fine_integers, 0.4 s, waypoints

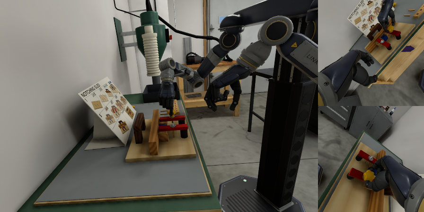R 485 -148 120, 0 0 -100, 49 87 0, 20, tips 15 22 124, 16 70 126, 7 44 69, -10 40 61, -21 40 55. L 423 138 216, 0 0 -100, -77 64 0, 38, tips 15 -20 124, 24 -73 125, 7 -73 125, -10 -40 66, -21 -39 60. Base. Camera 776 544 417, -30 -89 -33, -93 35 -11
48454,-14778,11968,7916,30398,49,1961,1469,2228,12405,1561,7012,12561,674,4364,6875,-951,4007,6124,-2080,3973,5510,42290,13843,21564,-13238,28448,-14,3813,1496,-1999,12409,2397,-7316,12536,671,-7307,12539,-986,-4000,6601,-2143,-3939,5967,0,0,0

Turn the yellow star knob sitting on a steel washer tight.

48450,-14837,11916,19391,24720,-19,449,1695,3152,12198,1689,5654,12263,675,4368,6386,-948,3999,5759,-2101,4052,5254,42301,13848,21545,-13243,28447,-11,3867,1506,-2007,12410,2394,-7322,12534,674,-7311,12541,-992,-4034,6579,-2081,-3922,5902,1,-2,-2
